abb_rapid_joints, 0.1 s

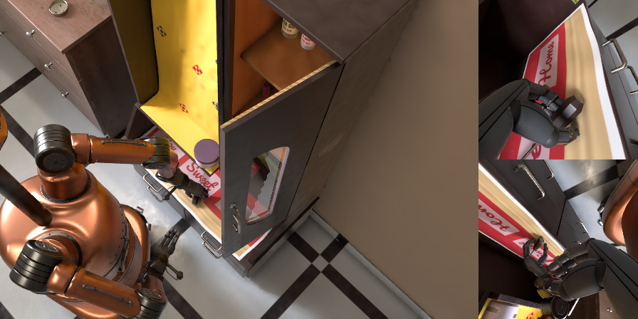R joints 26 100 3 94 101 42 -5, 362 42 513, 52 85 12, -26 29 -92, 13, tips 12 27 104, 18 52 105, 3 52 105, -11 53 103. L joints 17 108 -32 72 -28 -49 11, 419 239 360, 4 -2 -100, -97 24 -5, 36, tips 13 -15 104, 17 -64 105, 4 -64 105, -11 -65 102. Torso joints 6. Camera 537 -463 2425, 3 39 -92, 100 -1 3
T_ROB_R: MoveAbsJ [26.3,99.9,2.7,94.2,101.2,41.6,-4.7], vmax, fine, tool0;
T_ROB_R: g_MoveTo 12.8;
T_ROB_R: Set_thumb [12.3,26.8,104.3];
T_ROB_R: Set_index [17.7,52.2,105.3];
T_ROB_R: Set_middle [3.4,52.3,105.5];
T_ROB_R: Set_ring [-10.5,53.0,102.5];
T_ROB_L: MoveAbsJ [17.1,108.0,-31.6,72.3,-27.7,-48.7,10.9], vmax, fine, tool0;
T_ROB_L: g_MoveTo 36.3;
T_ROB_L: Set_thumb [12.7,-15.0,104.3];
T_ROB_L: Set_index [17.4,-63.7,105.2];
T_ROB_L: Set_middle [3.6,-64.0,105.1];
T_ROB_L: Set_ring [-10.6,-64.6,101.9];
Set_torso [6.4];

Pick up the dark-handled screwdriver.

T_ROB_R: Set_thumb [12.2,26.5,104.6];
T_ROB_R: Set_index [17.6,51.8,105.5];
T_ROB_R: Set_ring [-10.5,53.0,102.6];
T_ROB_L: g_MoveTo 25.5;
T_ROB_L: Set_thumb [13.2,-25.0,104.2];
T_ROB_L: Set_index [17.9,-56.7,105.7];
T_ROB_L: Set_middle [3.1,-56.9,105.6];
T_ROB_L: Set_ring [-10.6,-65.0,101.8];
